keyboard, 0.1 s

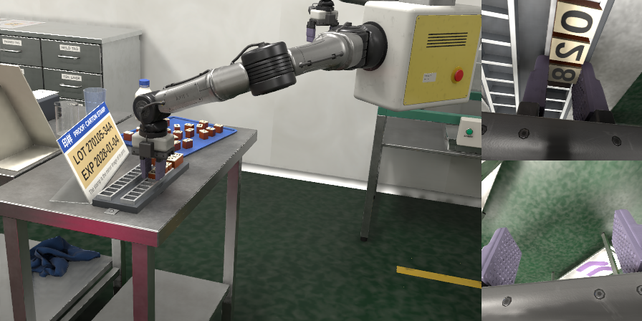R 318 272 2098, 0 100 0, 86 0 51, 94. L -197 526 1305, 0 100 0, 96 0 -29, 26. Base. Camera 572, 2 35 94, 100 -5 0

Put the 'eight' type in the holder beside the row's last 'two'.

L> z15
